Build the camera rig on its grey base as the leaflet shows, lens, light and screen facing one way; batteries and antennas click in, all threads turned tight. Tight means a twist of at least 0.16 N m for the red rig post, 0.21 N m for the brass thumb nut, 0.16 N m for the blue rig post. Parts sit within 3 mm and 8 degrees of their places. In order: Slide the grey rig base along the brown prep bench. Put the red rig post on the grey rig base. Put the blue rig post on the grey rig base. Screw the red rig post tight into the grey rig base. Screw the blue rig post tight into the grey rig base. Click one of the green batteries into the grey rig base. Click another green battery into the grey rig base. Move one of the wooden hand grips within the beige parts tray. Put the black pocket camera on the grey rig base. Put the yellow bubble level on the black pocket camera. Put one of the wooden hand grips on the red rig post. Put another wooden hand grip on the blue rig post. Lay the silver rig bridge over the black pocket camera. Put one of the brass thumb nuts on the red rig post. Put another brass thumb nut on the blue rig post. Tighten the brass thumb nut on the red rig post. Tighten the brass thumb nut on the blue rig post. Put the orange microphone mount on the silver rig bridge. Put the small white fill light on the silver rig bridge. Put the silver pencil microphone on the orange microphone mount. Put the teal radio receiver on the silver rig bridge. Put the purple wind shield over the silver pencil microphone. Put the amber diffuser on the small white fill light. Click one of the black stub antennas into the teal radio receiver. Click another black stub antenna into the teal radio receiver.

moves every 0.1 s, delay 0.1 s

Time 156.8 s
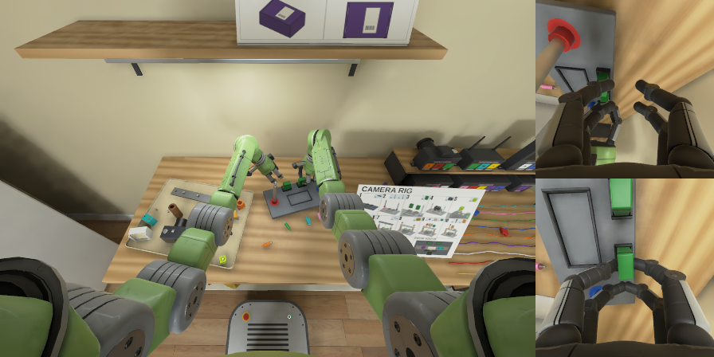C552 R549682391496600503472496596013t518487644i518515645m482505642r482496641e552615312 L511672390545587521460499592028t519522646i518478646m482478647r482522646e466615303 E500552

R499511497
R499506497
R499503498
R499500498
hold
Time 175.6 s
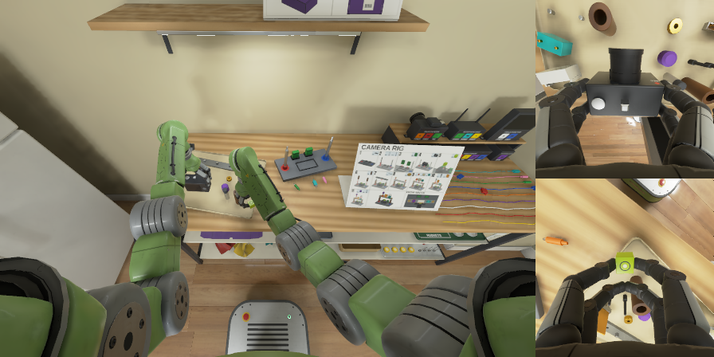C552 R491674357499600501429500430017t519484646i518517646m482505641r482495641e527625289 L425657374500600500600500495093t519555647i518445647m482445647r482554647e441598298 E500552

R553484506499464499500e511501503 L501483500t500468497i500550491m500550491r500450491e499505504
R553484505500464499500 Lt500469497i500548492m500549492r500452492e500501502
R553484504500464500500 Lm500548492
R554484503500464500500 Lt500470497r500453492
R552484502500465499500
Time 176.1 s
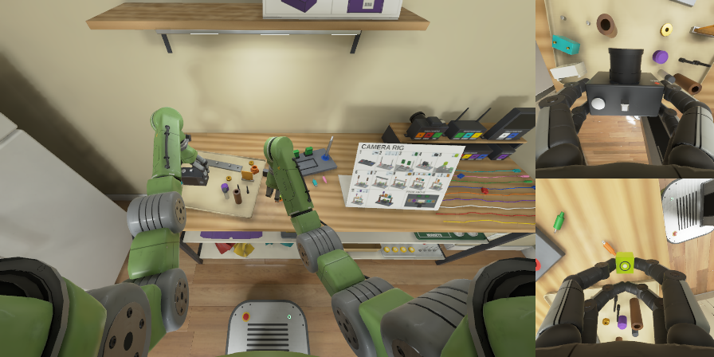C552 R519665360499600500489500401017t519484646i518517646m482505641r482495641e540624287 L425653374500600500600500495093t519555647i518445647m482445647r482554647e441599298 E500552

R548486502500468499500
R538489502500475499500
R527492502500482499500
R514496501500490499500
hold
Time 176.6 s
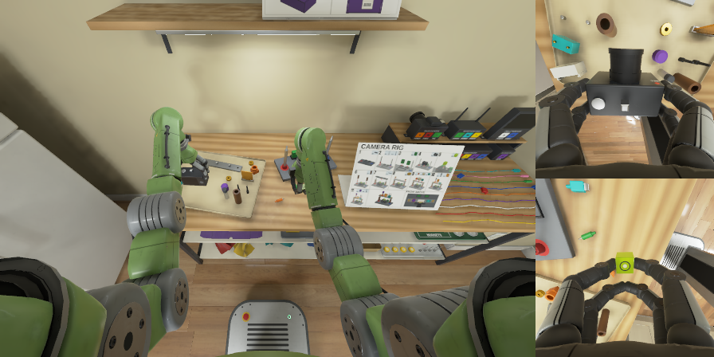C552 R537660361500600500530500405017t519484646i518517646m482505641r482495641e546619287 L425652374500600500600500495093t519555647i518445647m482445647r482554647e441599298 E500552

hold
R500498498
Lt500470498i500547493m500547493r500453493
L501497498
B505497500
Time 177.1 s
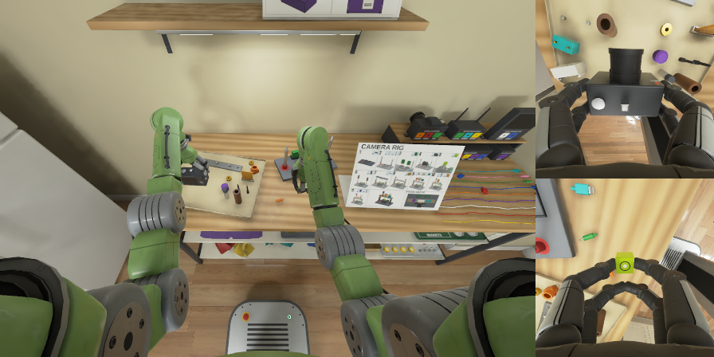C552 R537660361500600500530500405017t519484646i518517646m482505641r482495641e546619287 L425652374500600500600500495094t519555647i518445647m482445647r482554647e441599298 E500552

B513491500
Li500548492m500548492r500452492 B522484500
B530478500
Ri501454469 B537474500
Ri501454469 B543470500
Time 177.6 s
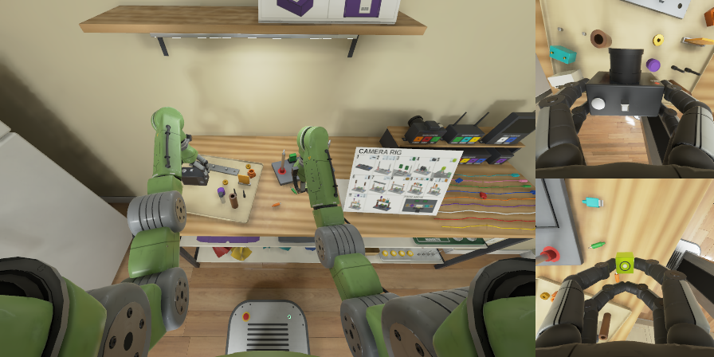C552 R538660363501600500530500405017t519484646i518517646m482505641r482495641e549619292 L426652375501600500600499495093t519555647i518445647m482445647r482554647e444599303 E500552

Ri501454469 B546468500
Ri501454469 B547467500
Ri501454469 B546467500
Ri501454469 B544469500
Ri502454469 B540472500
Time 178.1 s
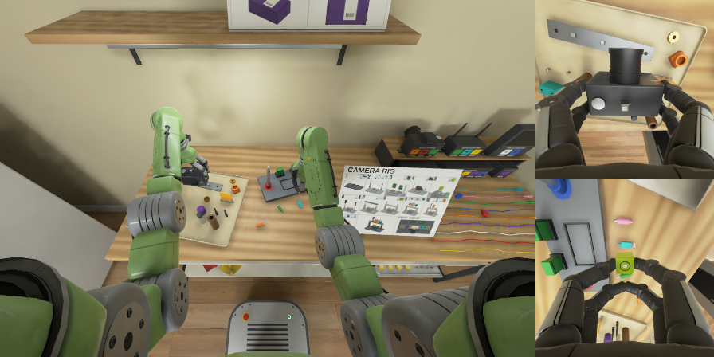C552 R537660361500600500530500405017t519484646i518517646m482505641r482495641e546619287 L424652373500600500600500495093t519555647i518445647m482445647r482554647e441599298 E500552

Ri502454469 B535476500
Ri502454469 B528480500
R499498496500500500500i502454469 L499497497501500500500 B519486500
Ri502454469 L498497496 B510493500
R498497495i502454469
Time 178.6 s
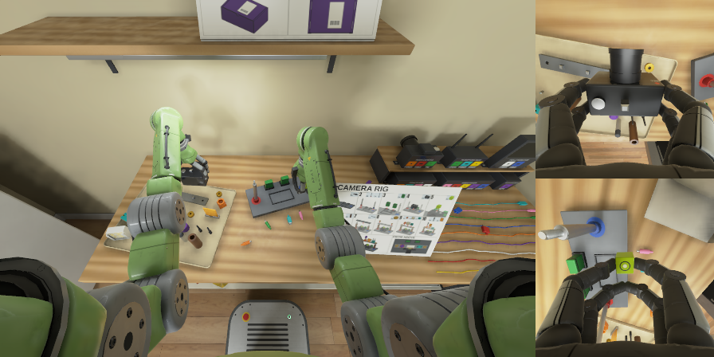C553 R536660360500600499530500405017t519484646i518517646m482505641r482495641e545619285 L424653372500600500600500495093t519555647i518445647m482445647r482554647e440599295 E500552

Ri502454469
Ri502454469
R500500500i502454469
Ri502454469
Ri502454469
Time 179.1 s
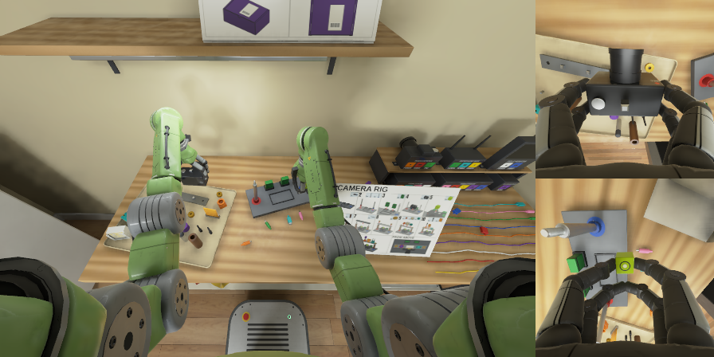C552 R537660362500600500530500405017t519484646i518517646m482505641r482495641e547619289 L425652374500600500600500495093t519555647i518445647m482445647r482554647e442599299 E500552

Ri502454469
Ri502454469
Ri502454469
Ri502454469
R511496501500502500500i502454469 L510494498500508500500
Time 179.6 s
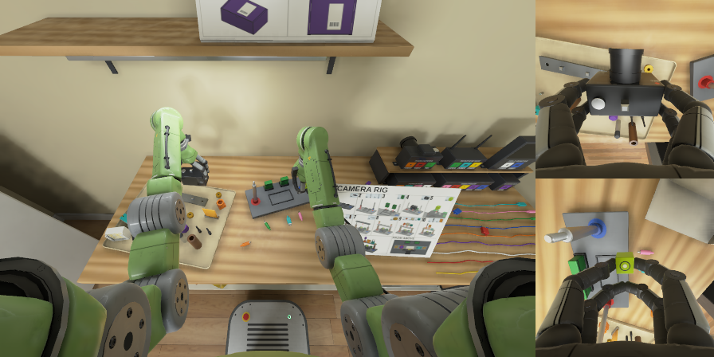C552 R537660361500600500530500405017t519484646i518517646m482505641r482495641e546619287 L424652374500600500600500495093t519555647i518445647m482445647r482554647e441599298 E500552

R530491505500507500500i502454469 L528489498500523500500
R541488507500510500500i502454469 L542486497500534500500
R541489506500509500500i502454469e515487508 L546485496500537500500e510499500
R534490505500507500500i502454469e513488508 L545484496500537500500e518502500
R523492503500505500500i502454469e509492507 L543484496500536500500e518499501
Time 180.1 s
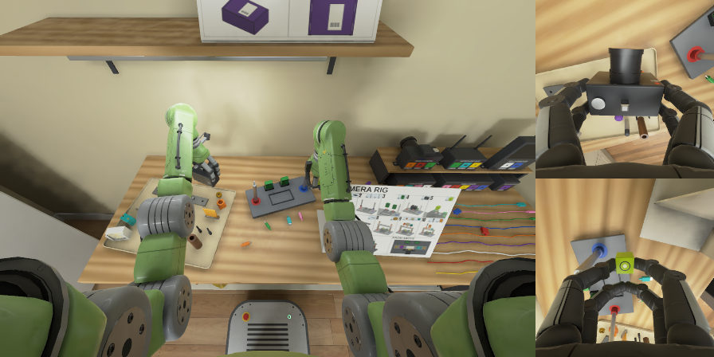C552 R554656365500600499516499401017t519484646i518517646m482505641r482495641e552615291 L444647373500600500580500441093t519555647i518445647m482445647r482554647e449600296 E500552

R513495501501503500500i502454469 L542486495500536500500
Rt499532482i502454469 L541485496500536500500
R501499498500501499500i503454469 L542485496499536499500
Ri503454469 L543484497500536499500
R500499499500500500500i503454469 L543485496500536500500
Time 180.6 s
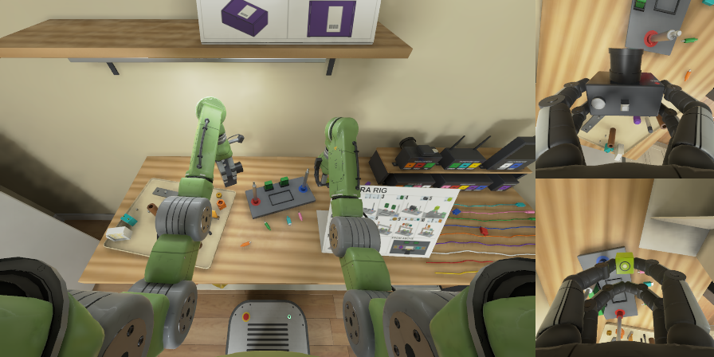C552 R558655366500600500513500401017t517484646i518517646m482505641r482495641e554614291 L468640371500600500523500403093t519555647i518445647m482445647r482554647e459598297 E500552

Ri503454469 L542486496500536500500
Rt501532482i502454468 L542487496500536500500
Ri502454468 L542490496500536499500
Ri502454469 L542494496500536499500
Ri502454469 L542498496500536500500
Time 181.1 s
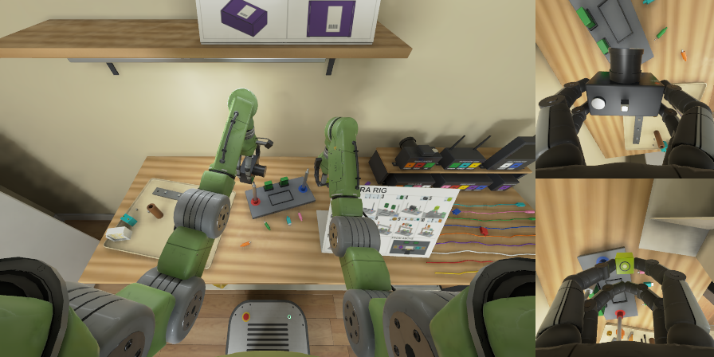C552 R558655366500600500513500401017t518484646i518517646m482505641r482495641e554614292 L491635370499600500455500411093t519555647i518445647m482445647r482554647e470596299 E500552

Ri502454468 L539510496500534500500
Ri502454468 L535528496500531500500
Ri502454468 L530542496500526499500
Ri502454468 L524550497500522499500
Ri502454468 L520552497501519499500
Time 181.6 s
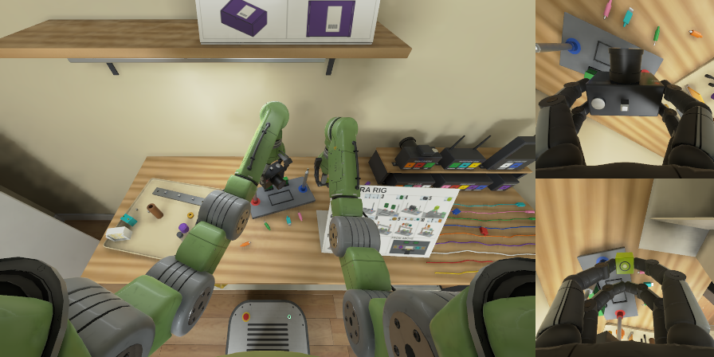C552 R558655366500600500513500401017t518484646i518517646m482505641r482495641e554614291 L510653369499600499415498448093t519555647i518445647m482445647r482554647e479606300 E500552

Ri502454468 L518552497501517499500
Ri502454468 L515543497501514500500
Ri502454468 L511531498501510500500
Ri502454468 L506518498501506499500
Ri502454468
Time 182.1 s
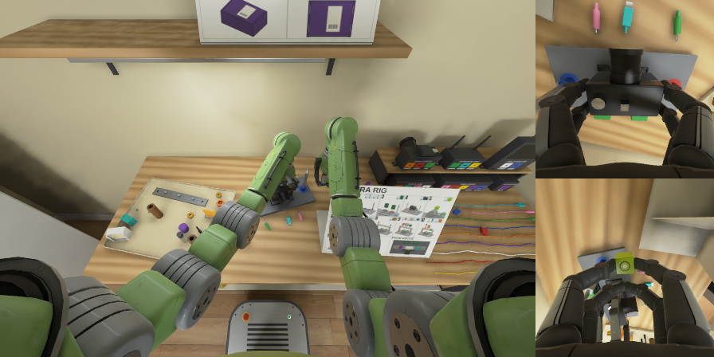C552 R558655366500600500513500401017t518484646i518517646m482505641r482495641e554614291 L518674368499600500405499470093t519555647i518445647m482445647r482554647e482614299 E500552

Ri502454468
Ri502454468 L498498499
Ri502454468
Ri502454468
Ri502454468
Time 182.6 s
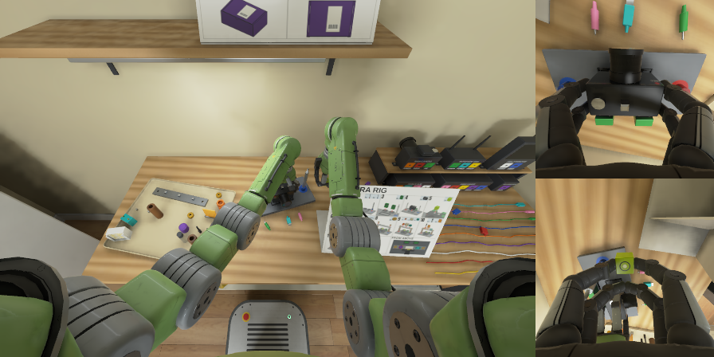C552 R558655366500600500513500401017t518484646i518517646m482505641r482495641e554614291 L518675368499600500405499470093t519555647i518445647m482445647r482554647e482614299 E500552

Ri502454468
R498498498i502454468 L497498499
R497498498i502454468
Ri502454468
Ri502454468
Ri502454468
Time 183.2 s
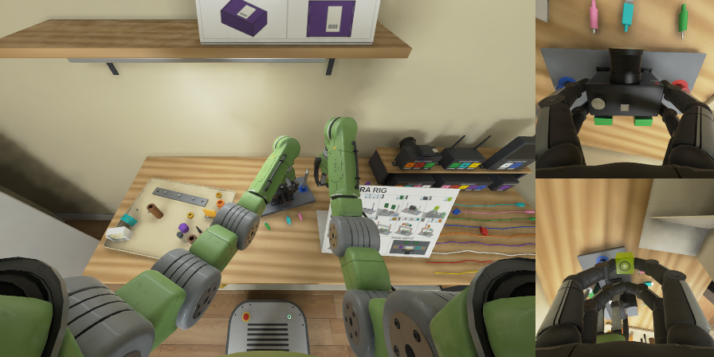C552 R557655366500600500513500401017t518484646i518517646m482505641r482495641e554614291 L517675368499600500405499470093t519555647i518445647m482445647r482554647e482614299 E500552

Ri502454468
Ri502454468 L500499499499500500500
Ri502454468 L500501499
Ri502454468 L499503499
Ri502454468 L499503499
Ri502454468 L499502499
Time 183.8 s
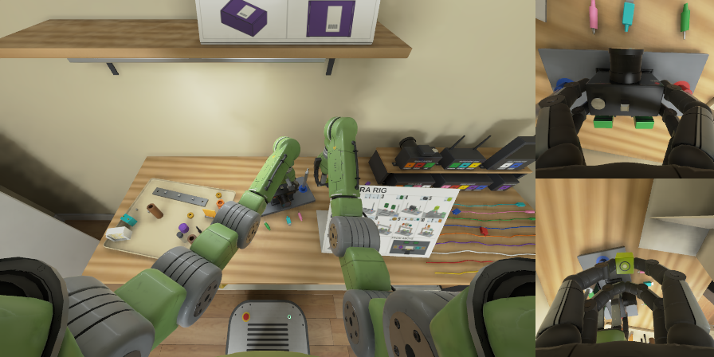C552 R557655366500600500513500401017t518484646i518517646m482505641r482495641e554614291 L518677369499600499405499470093t519555647i518445647m482445647r482554647e482614300 E500552

Ri502454468 L499503499
Ri502454468 L498503498
Ri502454468 L498502498
Ri502454468
Ri502454468
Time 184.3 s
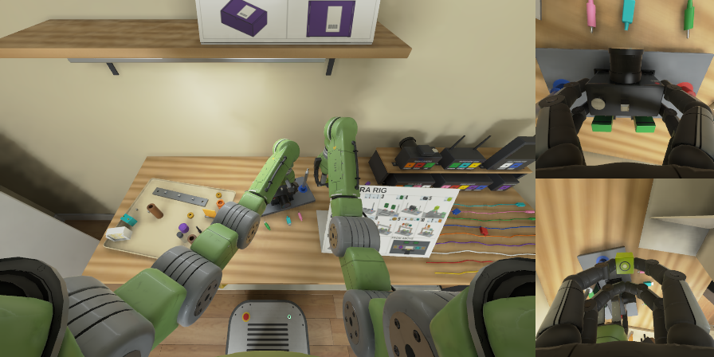C552 R557655366500600500513500401017t518484646i518517646m482505641r482495641e554614292 L517679369499600500405499470093t519555647i518445647m482445647r482554647e482615300 E500552

Ri502454468
Ri502454468
Ri502454468 L500501498t500484501i500525500m500525500r500475500
Ri502454468 L500500498t500499500i500500501m500500501r500500501
Ri502454468 Lt500501500i500499500m500499500r500501500
Ri502454468 Lt500501500i500499500m500499500r500501500
Ri502454468 L499500499t500502500i500499500m500499500r500501500
Ri502454468 Lt500502500i500498500m500498500r500502500
Ri502454468 L498486499t500507500i500493500m500493500r500506500
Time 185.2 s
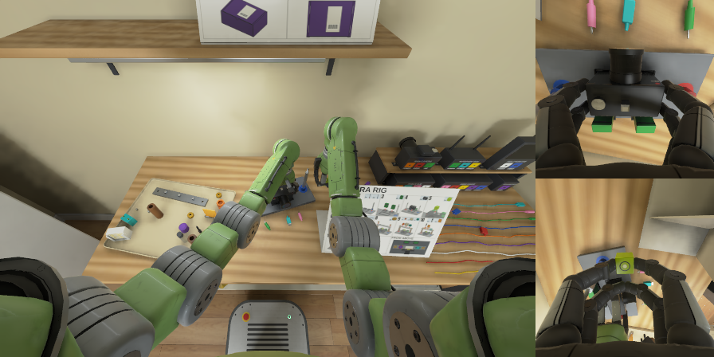C552 R557655366500600500513500401017t518484646i518517646m482505641r482495641e554614292 L518679369499600500405499470100t519558647i518443647m482442647r482558647e483614300 E500552

Ri502454468 L496463499t500505500m500494500
Ri502454468 L489449500500498500500i500497499m500497499r500503499
Ri502454468 L478448502500495500500t500500499
R485497499500498500500i502454468 L469451504500494500500t500499500
R459495500500495500500i502454468 L463455505499493500500
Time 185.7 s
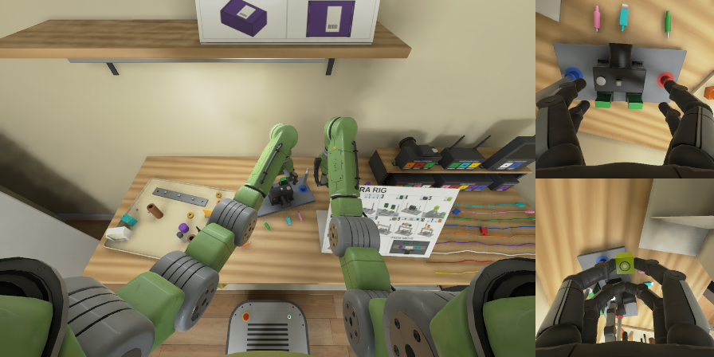C552 R557655366500600500513500401017t518484646i518517646m482505641r482495641e553614292 L511658370500600500406500466109t519563647i518438647m482438647r482562646e478608300 E500552

R441499501500494500500i502454468 L457470507499491500500
R437509501501493501500i502454468 L450492508499490500500r500500501
R439517501501493501500i502454468 L447510508499489501500e476500502
R443520501500494501500i502454468e477504506 L448520508500489501500
R452519500500494501500i502454468e481500504 L451523508500490500500
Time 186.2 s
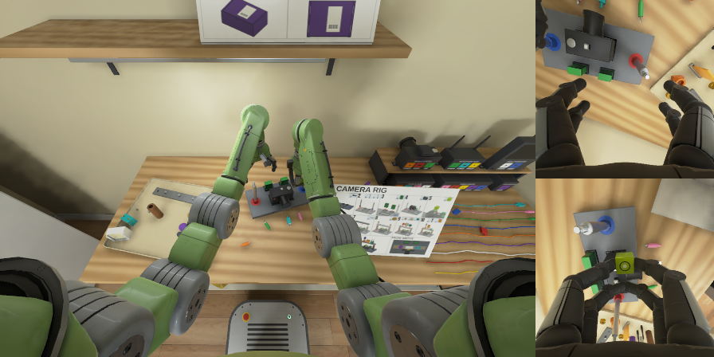C552 R526659367500600500525500403017t518484646i518517646m482505641r482495641e540616294 L487651374500600499414499449109t519563647i518438647m482438646r482562647e467606301 E500552

R466514500501496501500i502454468e486502504 L454524507500491500500e488508503
R480508500501498501500i502454468e494501503 L462520505500492501500e483509503
R492503499i502454468 L472514503501494501500
Ri502454468 L484508501501496500500
Ri502454468
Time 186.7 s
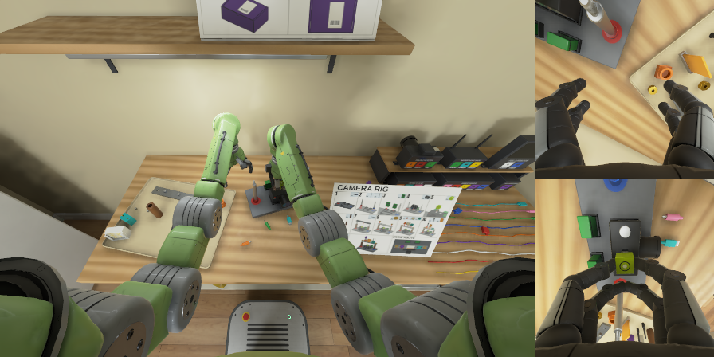C552 R513663367499600500530500405017t518484646i518517646m482505641r482495641e536614294 L466660378500600499422499437109t519563647i518438647m482438646r482562647e459609302 E500552

Ri502454468 L500499499
Ri502454468
Ri502454468
Ri502454468
Ri502454468
R501499499i502454468 L501499498
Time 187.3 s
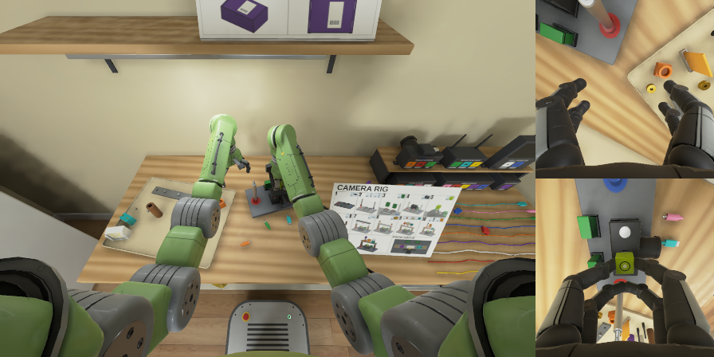C552 R513663367499600500530500405017t518484646i518517646m482505641r482495641e536614294 L465661378500600499423500437109t519563647i518438647m482438646r482562647e459609302 E500552

Ri502454467
Ri502454467 L501499499
Ri502454468
Ri502454468
R501500499i502454468
R502501498500499500500i502454467
R502503498500498499500i502454467
R502504498i502454467
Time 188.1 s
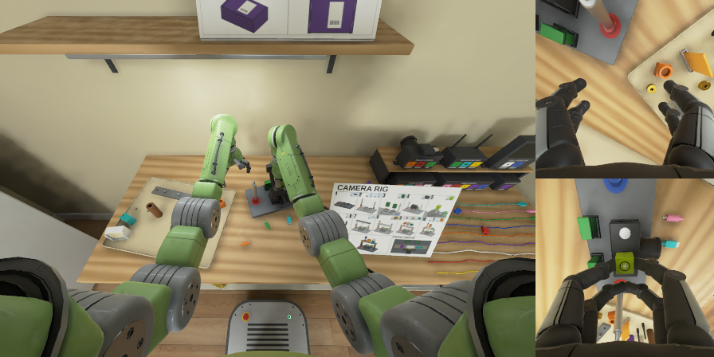C552 R514664367499600500532500405017t518484646i518517646m482505641r482495641e536615294 L466661378500600499423499437109t519563647i518438647m482438646r482562647e459609302 E500552

R501505498i502454467
R500505499i502454467
R500504499i502454467
R500504499i502454467
R501505498i502454467
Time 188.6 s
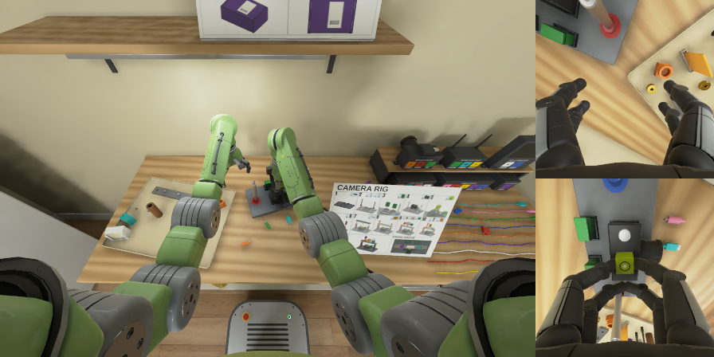C552 R514666367499600500532500405017t518484646i518517646m482505641r482495641e536616294 L466661378500600499423499437109t519563647i518438647m482438646r482562647e459609302 E500552

R501505498i502454467
R500505499i502454467
R500504499i502454467
Ri502454467
Rt500532483i502454467
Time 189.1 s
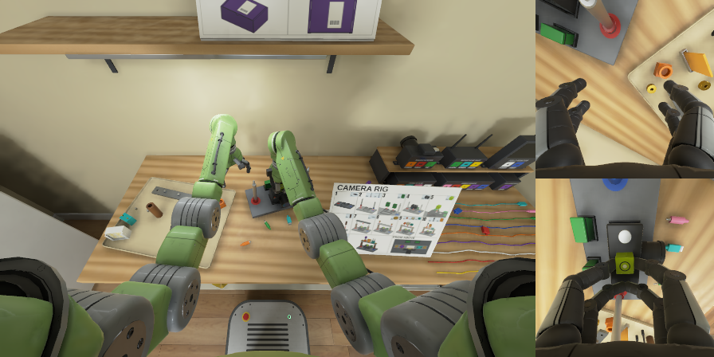C552 R514669368500600500532500405017t518484646i518517646m482505641r482495641e536617294 L466661378500600499423500437109t519563647i518438647m482438646r482562647e459609302 E500552

Ri502454468
Ri502454468
Rt500520491i502469484m500479488r500521488
R500500498t500504499i500494499m500496499r500504499
Rt500499500i500501500m500501500r500499500
Rt500499500i500501500m500501500
Rt500499499i500501499m500501499r500499499
Rt500498499i500502499m500502499r500499499
Rt500494500i500506500m500510502r500490502
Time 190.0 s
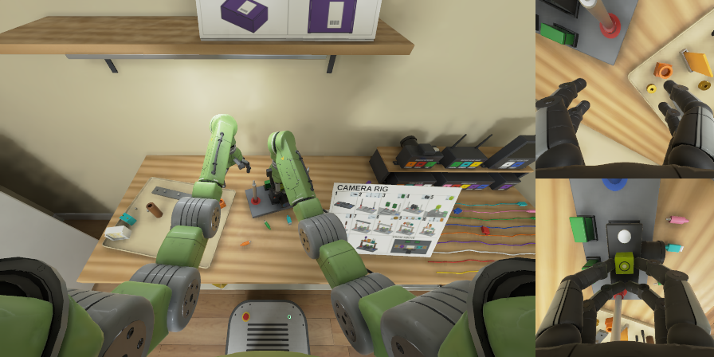C552 R514669367500600500532500405023t518481646i518520646m482508642r482493642e536617294 L466661378500600499423499437109t519563647i518438647m482438646r482562647e459609302 E500552

Rt501493500i500506500m500513503r500487503
R501494497t501496501i500503501m500513504r500487504
R501483494m500509503r500491503
R502477488r500494502
R502482478t500501500m500503501
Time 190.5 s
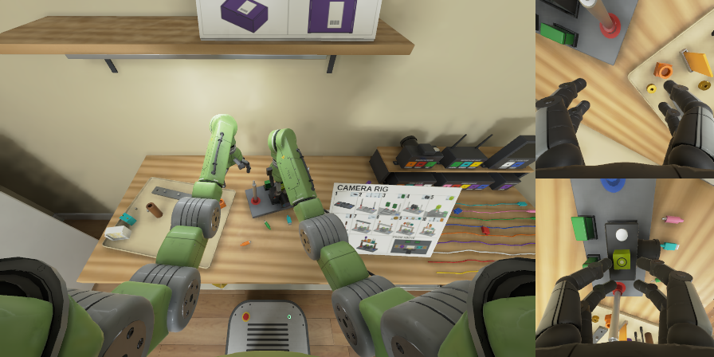C552 R514663365499600500532500405033t519475647i518524647m482522646r482478646e537616292 L466661378500600499423499437109t519563647i518438647m482438646r482562647e459609302 E500552

R503489470
R503494467
R503496468
R502497471
R502497475
